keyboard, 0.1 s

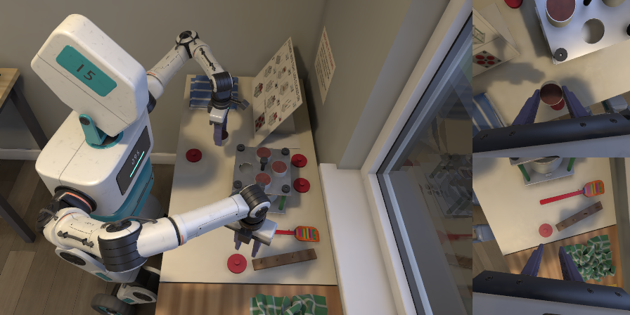R 76 979 445, 0 100 0, 91 0 -42, 40. L -10 1025 914, 0 100 0, -25 0 -97, 56. Base. Camera 1172, 4 78 62, 100 -5 0

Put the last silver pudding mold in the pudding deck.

L> d11 r15 s17 x10
